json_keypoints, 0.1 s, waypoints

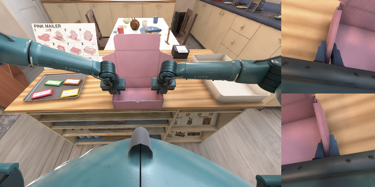R 510 -107 839, 34 -1 -94, 1 -100 1, 9. L 508 132 837, 33 2 -94, 2 -100 -2, 14. Base. Head 0 48. Camera 108 0 1273, 67 0 -74, 0 -100 0
{"right": {"points": [469.3, -106.7, 951.8, 509.5, -93.1, 838.7, 509.8, -121.7, 838.9]}, "left": {"points": [468.5, 128.9, 949.8, 508.8, 114.5, 836.3, 508.1, 148.7, 836.9]}, "base": [0.0, 0.0, 0.000], "head": [-0.001, 0.839]}

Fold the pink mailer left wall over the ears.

{"right": {"points": [469.3, -106.1, 952.4, 509.2, -96.9, 839.2, 509.3, -116.9, 839.4]}, "left": {"points": [468.2, 130.5, 952.6, 508.3, 122.9, 839.3, 507.9, 142.9, 839.6]}, "base": [0.0, -0.1, 0.000], "head": [0.002, 0.837]}
